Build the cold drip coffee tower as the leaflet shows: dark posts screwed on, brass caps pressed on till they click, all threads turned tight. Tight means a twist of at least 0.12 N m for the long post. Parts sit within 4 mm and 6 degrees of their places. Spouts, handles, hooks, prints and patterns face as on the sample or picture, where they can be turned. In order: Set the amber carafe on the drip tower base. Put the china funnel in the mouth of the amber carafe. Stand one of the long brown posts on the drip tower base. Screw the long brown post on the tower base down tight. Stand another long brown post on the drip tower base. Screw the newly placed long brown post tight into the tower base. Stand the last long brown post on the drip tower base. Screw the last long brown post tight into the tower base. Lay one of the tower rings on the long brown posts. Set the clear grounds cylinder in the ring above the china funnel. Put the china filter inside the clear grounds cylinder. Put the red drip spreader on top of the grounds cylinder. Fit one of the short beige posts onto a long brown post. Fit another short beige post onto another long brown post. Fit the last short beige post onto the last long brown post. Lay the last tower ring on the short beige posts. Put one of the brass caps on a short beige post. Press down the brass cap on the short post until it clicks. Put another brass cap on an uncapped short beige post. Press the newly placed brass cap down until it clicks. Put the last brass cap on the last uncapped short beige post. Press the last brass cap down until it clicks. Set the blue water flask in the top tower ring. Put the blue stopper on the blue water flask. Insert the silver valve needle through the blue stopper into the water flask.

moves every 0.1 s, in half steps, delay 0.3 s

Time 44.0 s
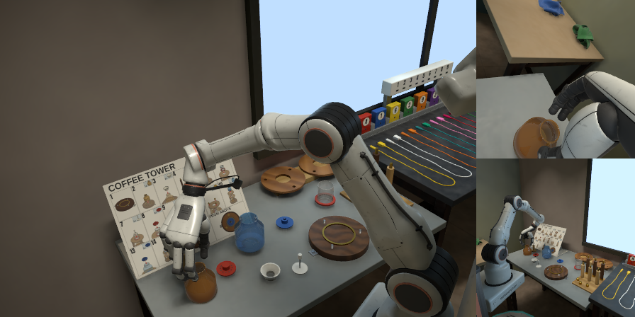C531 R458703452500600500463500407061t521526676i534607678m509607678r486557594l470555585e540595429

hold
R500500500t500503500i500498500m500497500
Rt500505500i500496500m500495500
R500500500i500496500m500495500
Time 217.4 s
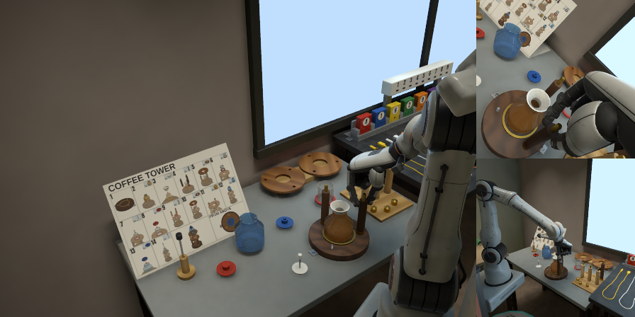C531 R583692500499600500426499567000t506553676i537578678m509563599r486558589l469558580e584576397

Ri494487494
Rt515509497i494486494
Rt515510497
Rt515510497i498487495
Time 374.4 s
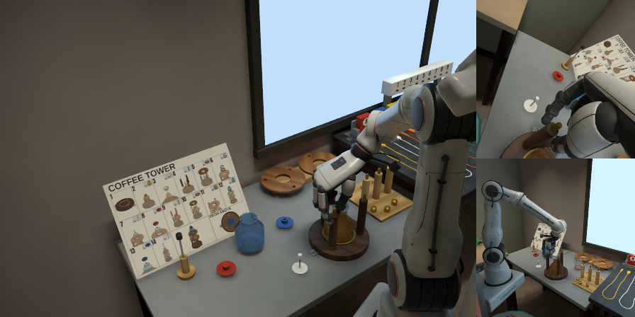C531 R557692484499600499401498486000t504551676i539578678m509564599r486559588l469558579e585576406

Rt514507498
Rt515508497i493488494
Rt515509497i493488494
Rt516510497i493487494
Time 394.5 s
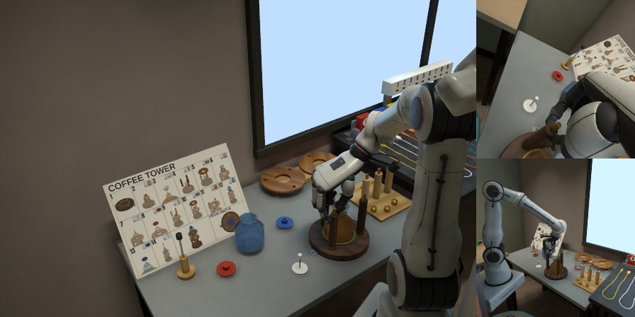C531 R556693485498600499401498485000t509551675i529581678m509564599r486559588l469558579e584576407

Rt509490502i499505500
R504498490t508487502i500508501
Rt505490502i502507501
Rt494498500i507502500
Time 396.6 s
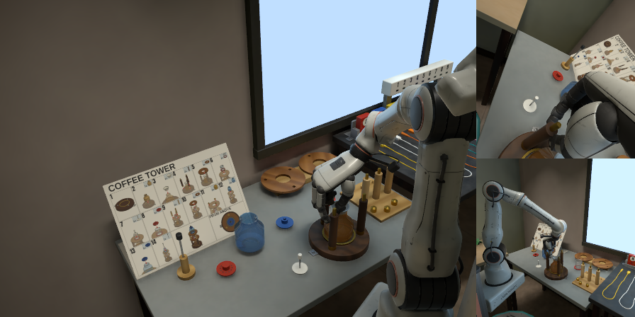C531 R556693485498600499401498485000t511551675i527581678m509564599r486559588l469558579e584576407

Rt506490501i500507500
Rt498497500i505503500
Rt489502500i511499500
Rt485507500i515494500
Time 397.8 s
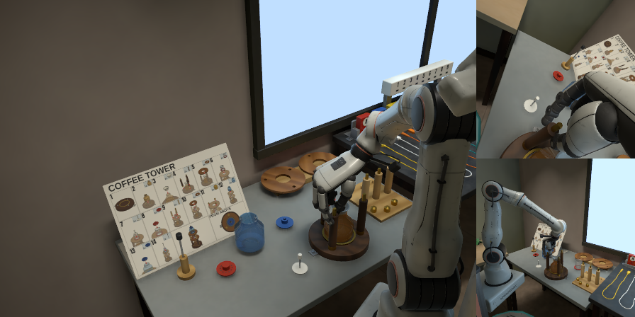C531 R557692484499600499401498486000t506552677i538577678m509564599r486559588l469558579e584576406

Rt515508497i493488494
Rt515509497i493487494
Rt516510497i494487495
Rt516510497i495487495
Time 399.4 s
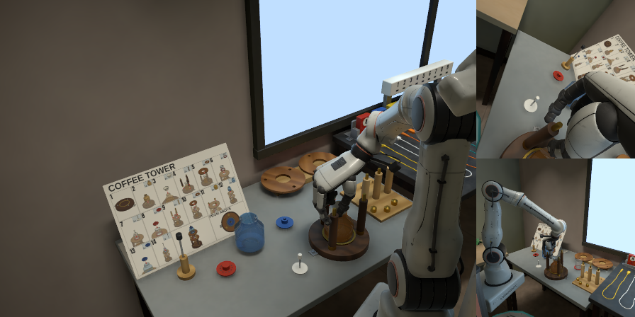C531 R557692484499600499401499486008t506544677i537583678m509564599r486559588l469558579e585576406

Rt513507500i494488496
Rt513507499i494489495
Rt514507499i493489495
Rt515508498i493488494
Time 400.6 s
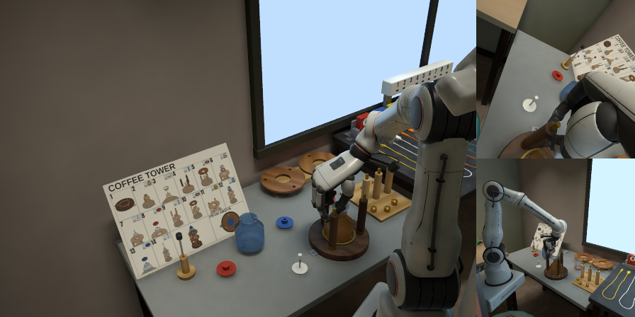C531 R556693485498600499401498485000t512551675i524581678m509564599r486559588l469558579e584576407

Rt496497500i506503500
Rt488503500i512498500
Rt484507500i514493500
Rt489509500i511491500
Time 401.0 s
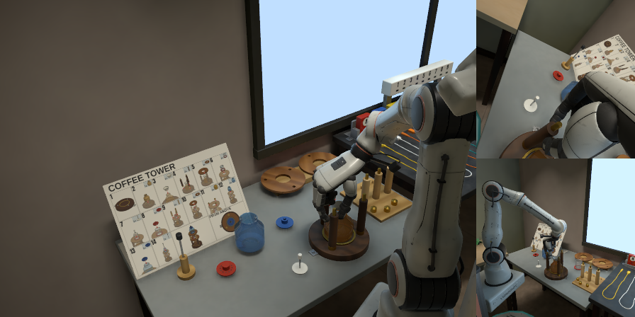C531 R557692484499600499401498485014t520540677i523587678m509564599r486559588l469558579e585576407

Rt498510500i503491499
Rt507512499i495488497
R500500500t512514498i492485495
Rt513508499i494488496
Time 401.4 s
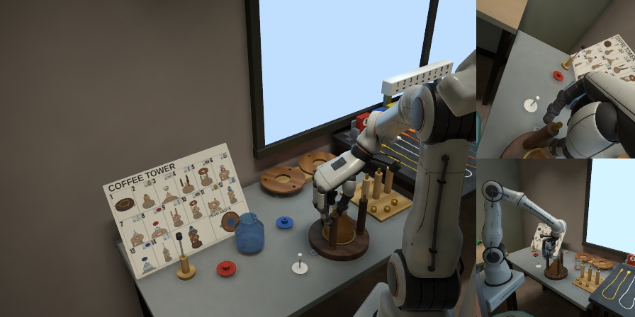C531 R557692484499600499401499486006t504546677i539581678m509564599r486559588l469558579e585576406

Ri494488496
Rt513507498
Rt514508498i493488495
Rt514509497i493487494
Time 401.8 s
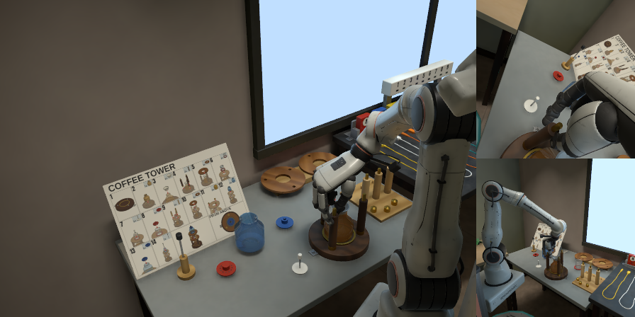C531 R557692484499600499401498485000t507552677i537578678m509564599r486559588l469558579e584576406

Rt515509497i493487494
Rt516510497i494487494
Rt516510497i496486494
Ri497486495
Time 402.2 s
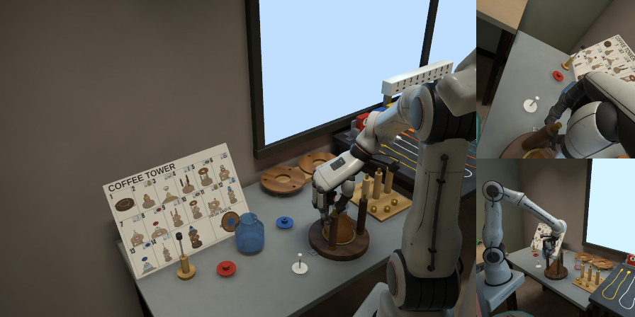C531 R556693485498600499401498485000t509551676i531581679m509564599r486559588l469558579e584576407

Rt509493501i497503500
Rt508490501i499506500
Rt507490501i500507500
Rt499496500i504504500
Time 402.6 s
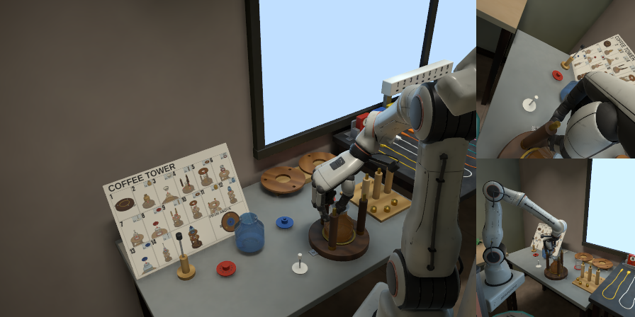C531 R556693485498600499401498485000t513551675i523580678m509564599r486559588l469558579e584576407

Rt490501500i509500500
Rt485506500i514495500
Rt486509500i513492500
Rt494509500i507491499
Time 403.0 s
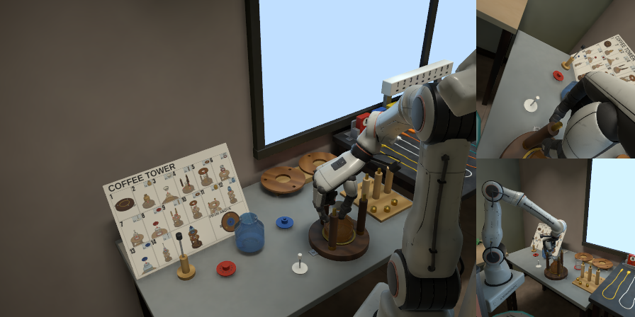C531 R557692484499600499401499486015t518540676i525588678m509564599r486559588l469558579e585576407

Rt503511500i498489498
Rt511514499i493485496
Rt512513498i492484495
Rt513507499i494488496
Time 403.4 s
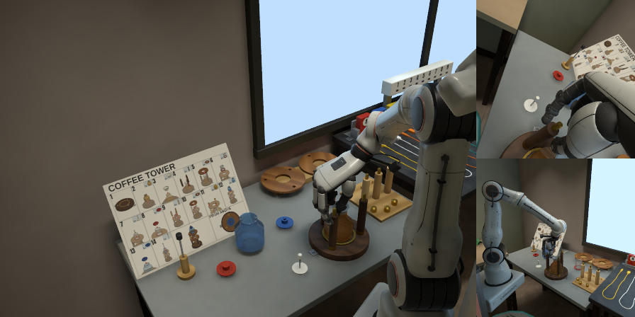C531 R557692484499600499401499486001t504549676i540579678m509564599r486559588l469558579e585576407

Ri493489495
Rt514507498
Rt515508497i493488494
Rt515509497i493488494
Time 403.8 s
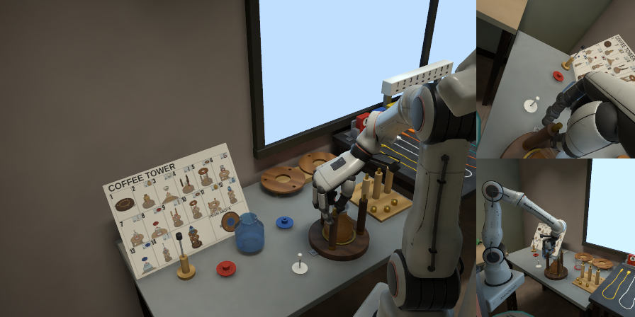C531 R557692484499600499401498485000t507552676i537578678m509564599r486559588l469558579e584576407

Rt516509497i494487494
Rt516510497i495487494
Ri497486495
Rt515510497i499487495
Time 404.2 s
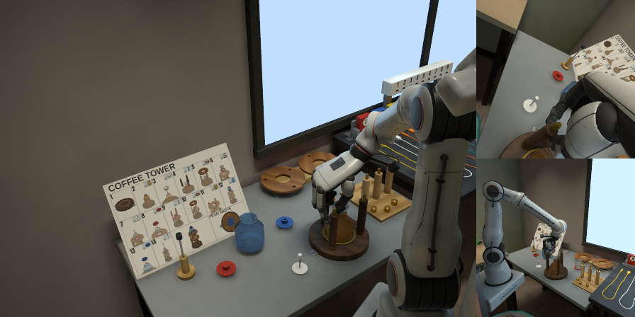C531 R556693485498600499401498485000t510551675i529581678m509564599r486559588l469558579e584576407

Rt509491502i499505501
Rt508488502i500508501
Rt505490501i502507500
Rt494498500i507502500
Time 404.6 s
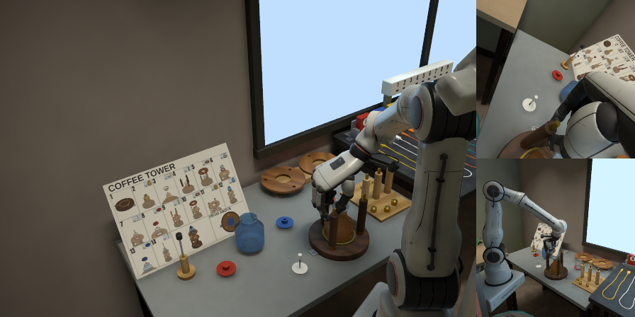C531 R556693486498600499401498485000t513551675i523580677m509564599r486559588l469558579e584576407

Rt486503500i512497500
Rt485508500i514492500
Rt490509500i509491500
Rt500510500i502490499
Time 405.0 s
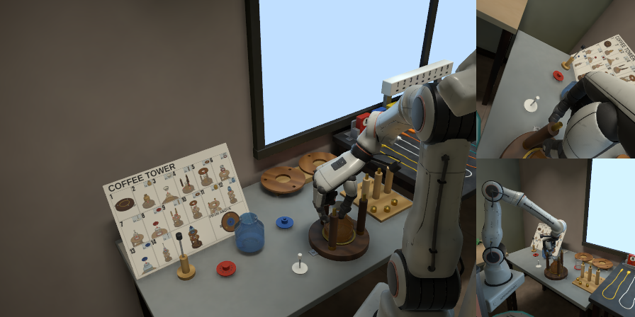C531 R557692484499600499401499486014t515540676i528587678m509564599r486559588l469558579e585576406

Rt508513499i494487497
Rt512514498i492484495
Rt512507499i493488495
Rt513507499
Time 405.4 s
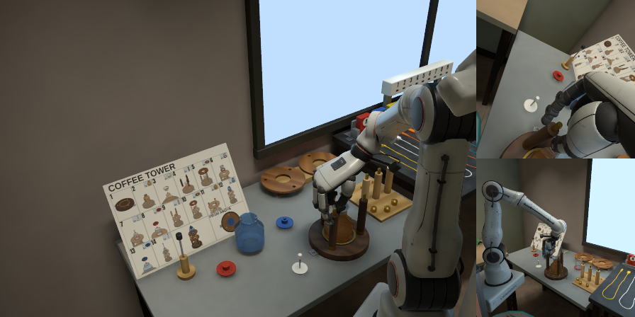C531 R557692484499600499401498486000t505551677i539578678m509564599r486559588l469558579e585576407

Rt514507499i494489495
Rt514508498i493488495
Rt515509497i493488494
Rt516509497i494487494
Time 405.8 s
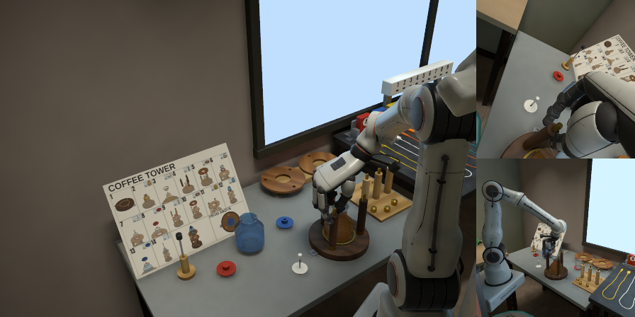C531 R556692484499600499401498485000t507552676i536578678m509564599r486559588l469558579e584576407

Rt516510497i495487494
Rt516510497i496486495
hold
Rt511508498i500488496
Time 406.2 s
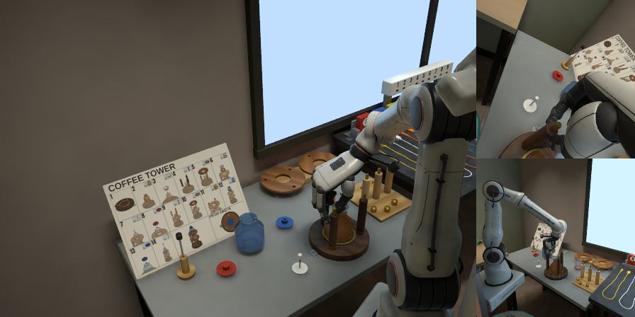C531 R556693485498600499401498485000t510551675i529581678m509564599r486559588l469558579e584576407

Rt509498500i500498498
Rt508489502i499506500
Rt508489502i499507500
hold
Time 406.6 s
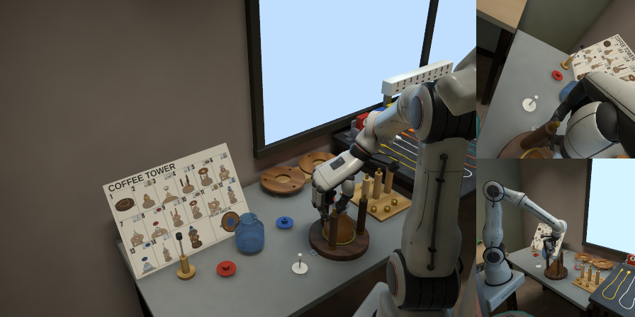C531 R556693485498600499401498485000t513551675i524581678m509564599r486559588l469558579e584576407

hold
hold
hold
Rt500501500i499501500m500499502r500500501
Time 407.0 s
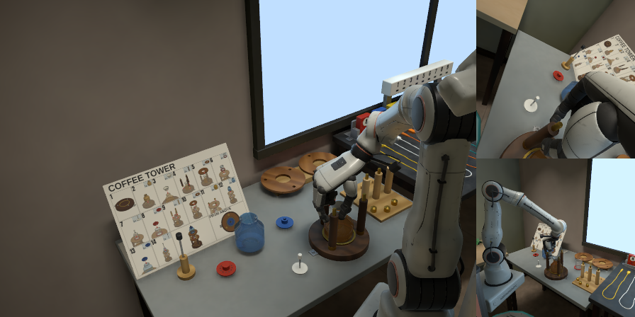C531 R557692484499600499401499486015t521539677i523588678m509564599r486559588l469558579e585576407

Rt501502500i499503501m499500503r500500503l501498504
Rm499500503
Rt501505500i500498500m500499504r500499505l501498504
Rt500506500i500494500r500499503
Rt500501500i500494500r500499502
Ri500494500
Rt500503499i500498499
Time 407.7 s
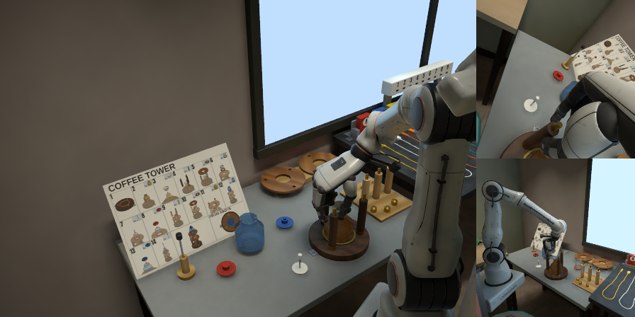C531 R557692484499600499401499486014t521541677i522590678m509563603r486558592l470556583e585576407

Rt501510498i501494498m500500499r500500498l500501499
Rt501516496i502489496m500499495r500500496l500501497
Rt501519495i502485495r500500496l501501496
Rm500500495r500500496l501501496
Rm500500495r500500496l501501496
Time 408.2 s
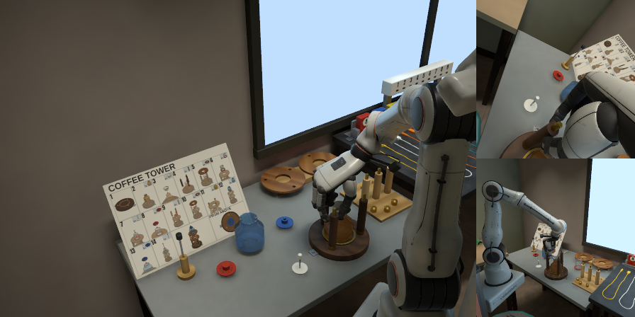C531 R557693484499600499401499486010t521543677i522584678m509562605r486557593l470555584e584576407

Rt501517495r500500496l501501497
Rt502517495m500500496r500501496l500501497
Rm500500496r500501496l500501497
hold
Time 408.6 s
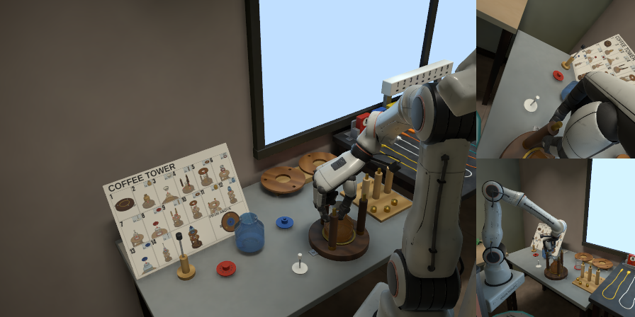C531 R557693484499600499401499486008t521544677i522584678m509562598r486557588l470557579e585576407

Rm500500496r499501496l500501497
hold
Rm500501497r499502498l500501498
hold
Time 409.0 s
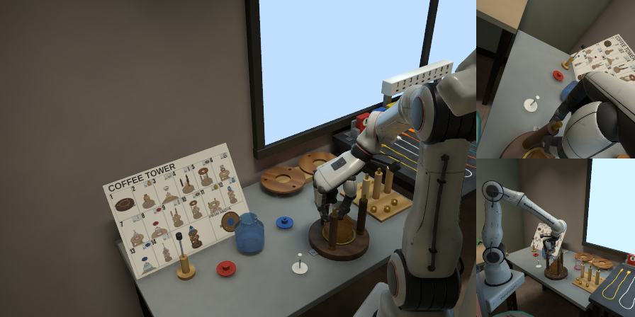C531 R557693484499600499401499486008t521544677i522584678m510562593r486558583l470558575e585576407

Rm499502498r500502499
hold
hold
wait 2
Rt501513497i502487496m500500501r500500501l500500501
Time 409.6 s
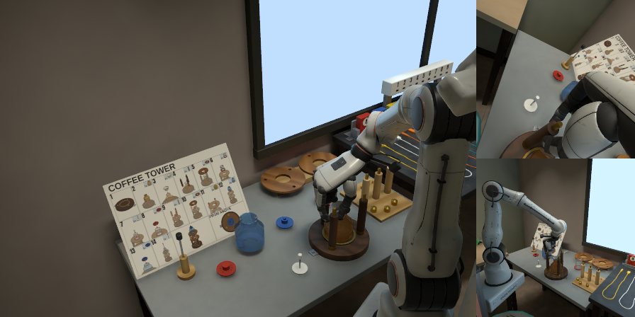C531 R557693484499600499401499486009t521544677i522584678m509565589r486561580l469559572e585576407

Rt500500499i500500499m500500503r500499502l500499502
Rt500495500i501505500m500499504r500499503l501499503
Rt495497500i505504500m500499504r500499503l501499503
Rt489501500i511500500m500500503r500500503
Rt484506500i514494500m500500502r500500503l500500502
Rt486508500i512492500m500500502
Rt495509500i504491500m500500502l501500502
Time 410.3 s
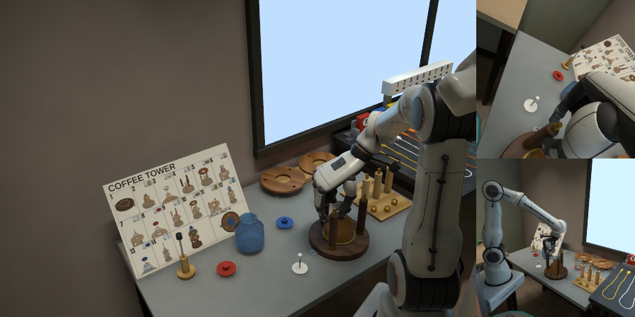C531 R557692484499600499401499486014t518540677i526588678m509563593r486559584l469558576e584576407

Rt506512499i497489498r500500501
Rt512515498i493485495m500500501r500499501
Rt513509500i493488496m500500501r500499501
Rt513508499
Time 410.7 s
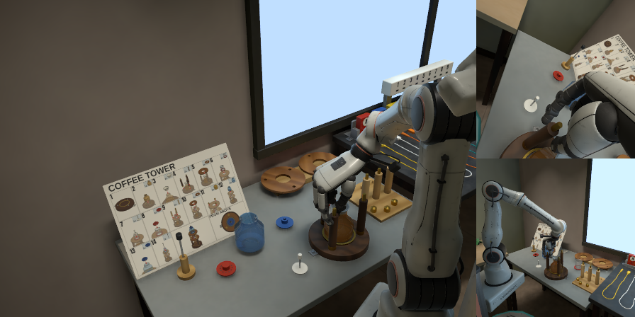C531 R557692484499600499401499486000t504550677i539579678m509564596r486559586l469558578e584576407

Ri494488495m500500501r500500501l500500501
Rt513507498i494488495
Rt513508497i493488494
Rt514509497i493487494
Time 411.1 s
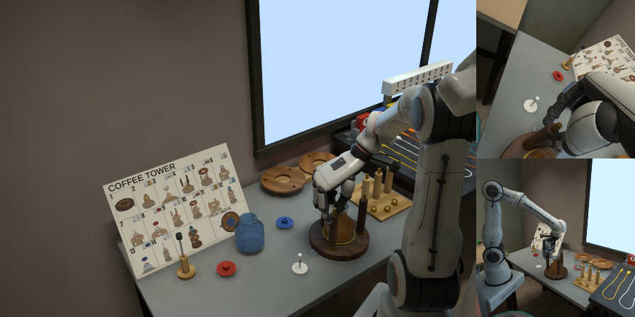C531 R557692484499600499401498485000t509553677i536579679m509564597r486558587l470558578e584576407

Rt515510496i494487494m500500501
Rt516510497
Ri498487495
Rt510493501i497503500
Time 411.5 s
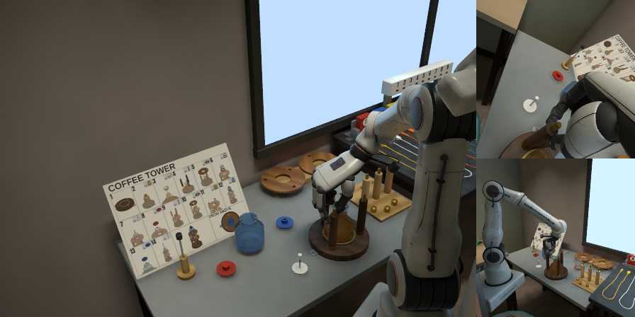C531 R556693485498600499401498485000t510551676i528581678m509564597r486559588l469558579e584576407

Rt509490501i498506500
Rt507490501i499507500
Rt500496500i503504500r500500501
Rt492500500i509501500
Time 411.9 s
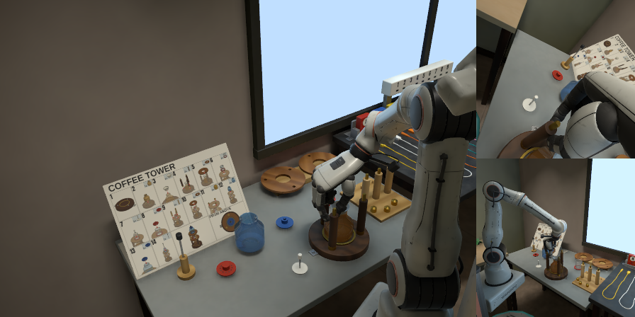C531 R557693485499600499401499485006t516546676i523583678m509564598r486559588l469558579e584576407

Rt486505500i514496500
Rt485508500i513492500
Rt491509500i507492500
Rt501511500i499490499
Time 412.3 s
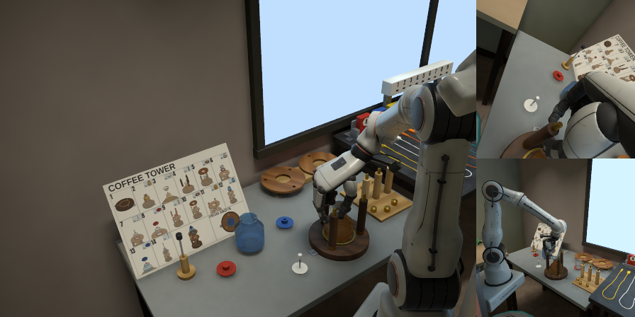C531 R557692484499600499401499486014t515541676i529587678m509564598r486559589l469558579e585576406

Rt510514499i494486497
Rt513514498i493484495
Rt513507500i494488496
Rt513507499i494488495
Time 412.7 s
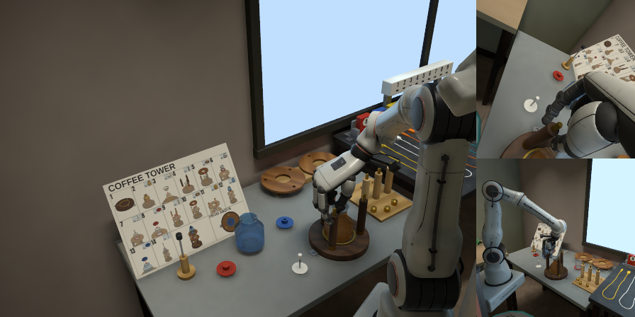C531 R557692484499600499401498486000t505552677i538579678m509564598r486559589l469558579e585576407

Rt513507498i493488494
Rt514508497i493488494
Rt515509497i493488494
Rt516509497i494487494
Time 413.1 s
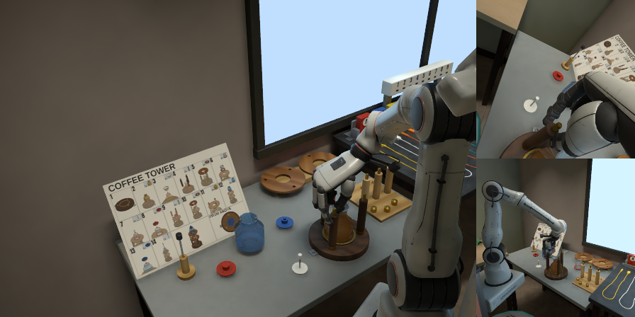C531 R556692484499600499401498485000t507552677i536579679m509564598r486559589l469558579e584576407

Rt516510497i495487495
Rt516510497
hold
Rt509491502i498504501
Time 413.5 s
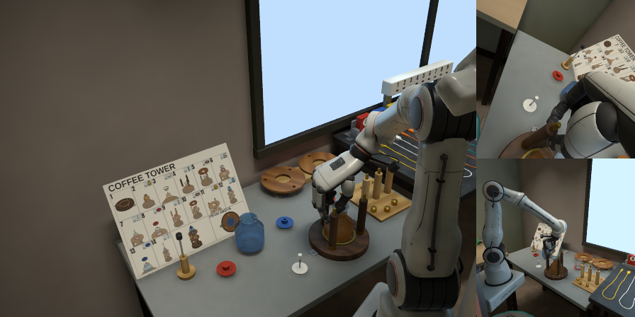C531 R556693485498600499401498485000t511552675i527581678m509564598r486559589l469558579e584576407

Rt509488502i499507501
Rt507489501i500507500
Rt497497500i506503499
Rt488502500i512498500
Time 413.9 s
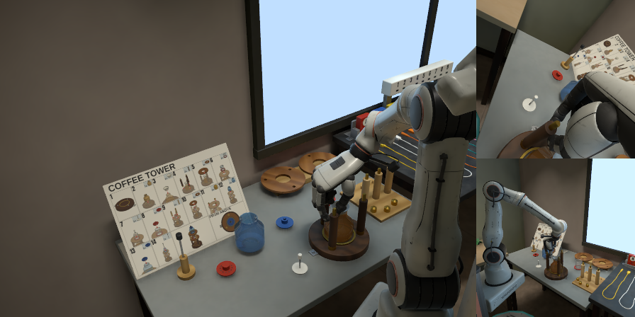C531 R557693485499600499401499485006t516546676i523583678m509564598r486559589l469558579e585576407

Rt484507500i514494500
Rt488509500i510492500
Rt497510500i503491499
Rt507513499i496488497
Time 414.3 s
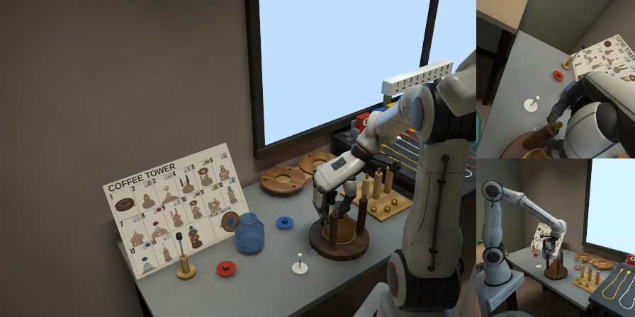C531 R557692484499600499401499486012t512541677i532586678m509564598r486559589l469558579e585576406

Rt512514498i493484495
Rt513508499i493488496
hold
Rt513508499i493488495
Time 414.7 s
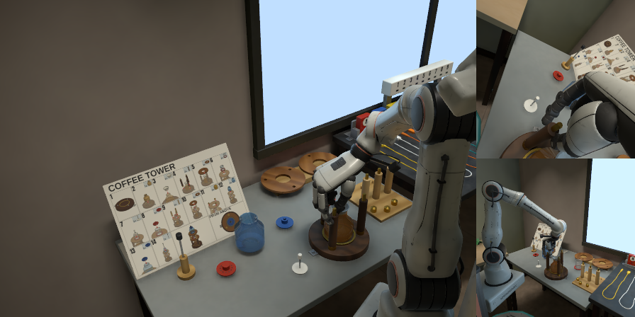C531 R557693484499600499401499486000t506553677i538578678m509564598r486559589l469558579e584576407

Rt514508498i494488495
Rt515509497i494488494
Rt516509497i494487494
Rt516510496i495487494
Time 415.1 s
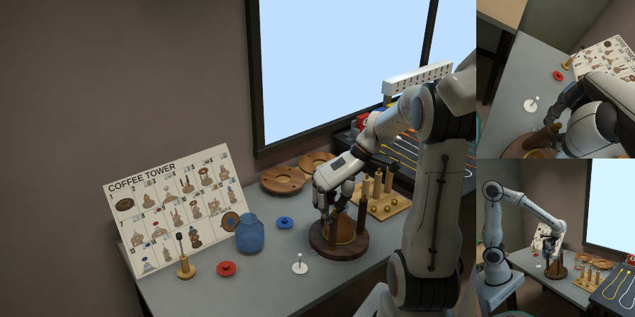C531 R556692484499600499401498485000t508552677i534580679m509564598r486559589l469558579e584576407

Rt516510497i496486495
Ri497486495
Rt510493502i497503500
Rt509490502i499506501
